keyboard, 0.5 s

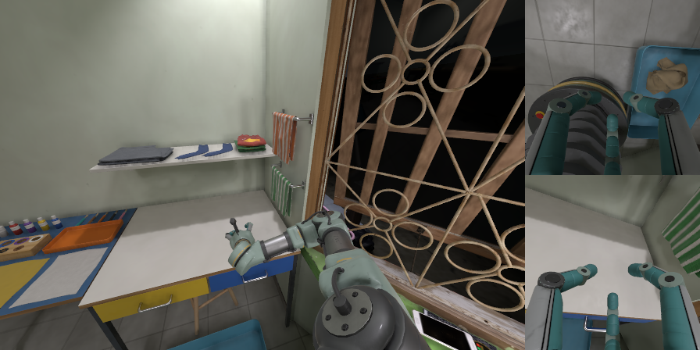R -90 549 597, -14 42 90, 98 16 8, 52, tips 0 -34 146, 30 17 146, -29 17 147. L -377 992 -62, 0 100 0, -78 0 63, 37, tips 0 26 146, 23 -14 146, -23 -13 147. Base. Head -52 24. Camera 1482, 0 41 91, 100 0 0

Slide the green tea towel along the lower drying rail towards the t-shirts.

R> f1 s1 x1
